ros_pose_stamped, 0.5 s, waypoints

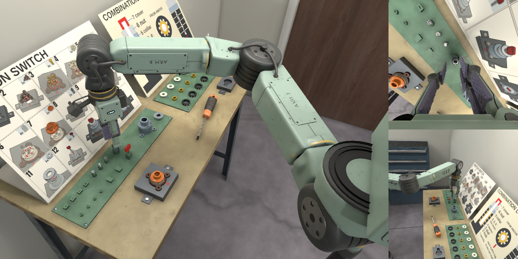R 766 -62 892, -1 0 -100, 82 -57 -1, 27. Base. Camera 359 332 1457, 28 -65 -71, -90 -43 4
pose: {position: {x: 0.7665, y: -0.0619, z: 0.8918}, orientation: {x: -0.886, y: -0.464, z: 0.003, w: 0.002}}
gripper: {position: 0.0273}
base: {forward: 0.0000, left: 0.0000, turn_left: 0.000}

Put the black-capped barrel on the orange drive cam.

pose: {position: {x: 0.7717, y: -0.0627, z: 0.8656}, orientation: {x: -0.886, y: -0.464, z: -0.001, w: -0.001}}
base: {forward: 0.0000, left: 0.0001, turn_left: 0.000}
